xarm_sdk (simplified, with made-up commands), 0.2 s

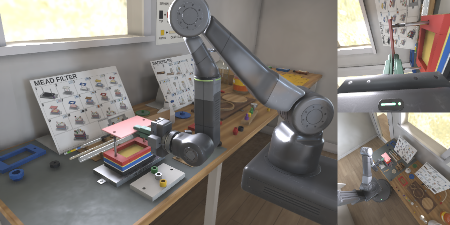R 488 261 155, 100 7 0, 0 0 -100, 3. Base. Camera -80 817 522, 58 -73 -36, -78 -63 3
arm.set_servo_cartesian([488.2, 261.5, 155.3, -90.0, -0.1, -86.1])
arm.set_gripper_position(21)
base.move(0.0, 0.0, 0.0)

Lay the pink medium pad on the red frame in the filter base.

arm.set_servo_cartesian([487.8, 262.4, 149.5, -90.2, -0.1, -86.1])
arm.set_gripper_position(1)
base.move(-0.1, 0.1, 0.0)
